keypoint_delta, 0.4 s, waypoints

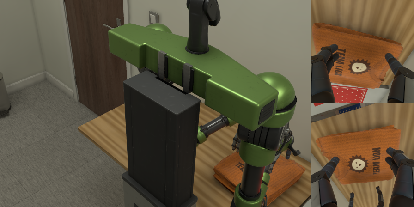R 527 1142 1174, 0 100 0, -82 0 -58, 110, tips 0 -64 145, 12 63 147, -12 63 147. L 415 1172 1345, 0 100 0, 68 0 74, 109, tips 0 64 146, 12 -63 147, -12 -63 147. Base. Camera 2109, 0 58 82, 100 0 0

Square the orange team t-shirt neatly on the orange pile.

R500500500504500502496500498t500500501i500500500m500500501 L509545502506499502495499499t500500500i500500500m500500500 B500500500
